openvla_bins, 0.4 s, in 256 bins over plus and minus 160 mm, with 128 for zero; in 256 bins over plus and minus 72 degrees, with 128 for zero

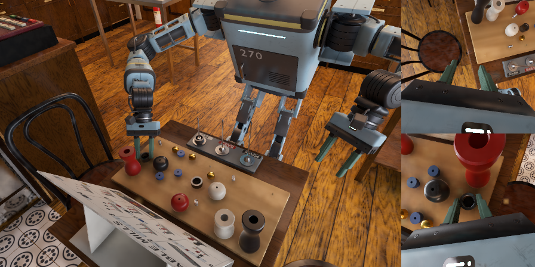R -203 78 891, 2 99 12, -100 1 6, 37. L 325 78 615, -36 84 40, -53 -54 65, 50. Base. Camera 1430, -5 -75 -66

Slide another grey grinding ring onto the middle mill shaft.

145 96 102 128 128 128 0 128 128 128 128 128 128 116 128 128 128
